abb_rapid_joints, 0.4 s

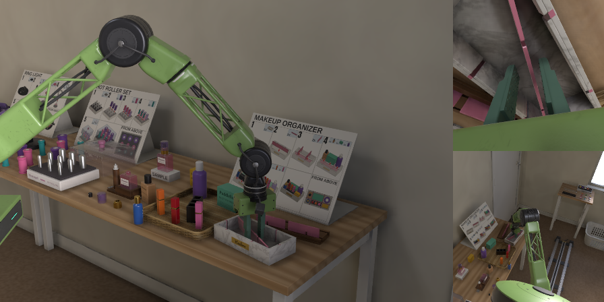R joints 4 48 91 0 41 -115, 938 -62 21, 0 0 -100, -94 -35 0, 30. Torso joints 552. Base. Camera 832 -1494 745, 2 95 -31, 100 -2 0
MoveAbsJ [4.0,48.0,91.0,-0.2,41.3,-114.6], vmax, fine, tool0;
g_MoveTo 29.9;
Set_torso [551.8];
Set_base [0.0,0.0,0.0];

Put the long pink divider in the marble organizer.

MoveAbsJ [4.0,48.0,90.9,-0.2,41.3,-114.5], vmax, fine, tool0;
g_MoveTo 0.0;
Set_base [0.1,0.0,0.0];
